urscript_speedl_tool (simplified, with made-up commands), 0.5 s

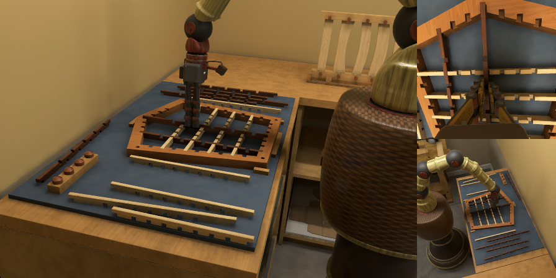R -27 481 1161, -2 99 -11, 28 11 95, 9. Base. Camera 537, 2 42 91, 100 -4 0

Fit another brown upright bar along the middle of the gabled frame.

speedl(in_tool([-0.002, 0.007, -0.001, 0.00, 0.00, 0.00]), a=5)
rq_move(255)
set_base([0.000, 0.000, 0.000])
